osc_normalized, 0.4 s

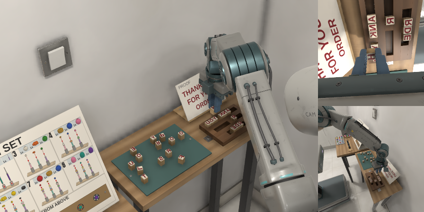R 614 -337 68, 0 1 -100, -100 6 0, 16. Base. Camera -171 533 1056, 59 -48 -64, -65 -76 -3

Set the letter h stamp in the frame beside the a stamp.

[-0.053, -0.397, -0.064, -0.002, 0.000, 0.047, 1.00, 0.000, 0.000, 0.000]
